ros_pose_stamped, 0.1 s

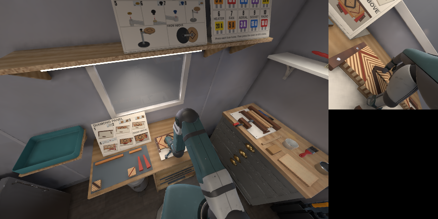R 492 257 52, 28 6 -96, 77 58 26, 41, tips 15 8 124, 15 84 125, 6 43 72. Base. Camera 20 191 942, 69 15 -70, 21 -98 0
pose: {position: {x: 0.4923, y: 0.2575, z: 0.0517}, orientation: {x: 0.451, y: 0.881, z: 0.090, w: 0.113}}
gripper: {position: 0.0409}
thumb: {thumb_x: 0.0152, thumb_y: 0.0080, thumb_z: 0.1245}
index: {index_x: 0.0152, index_y: 0.0844, index_z: 0.1254}
middle: {middle_x: 0.0064, middle_y: 0.0433, middle_z: 0.0719}
base: {forward: 0.0000, left: 0.0000, turn_left: 0.000}

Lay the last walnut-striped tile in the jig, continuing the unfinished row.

pose: {position: {x: 0.4975, y: 0.2618, z: 0.0496}, orientation: {x: 0.450, y: 0.881, z: 0.090, w: 0.113}}
gripper: {position: 0.0405}
thumb: {thumb_x: 0.0153, thumb_y: 0.0087, thumb_z: 0.1245}
index: {index_x: 0.0152, index_y: 0.0845, index_z: 0.1253}
middle: {middle_x: 0.0064, middle_y: 0.0434, middle_z: 0.0726}
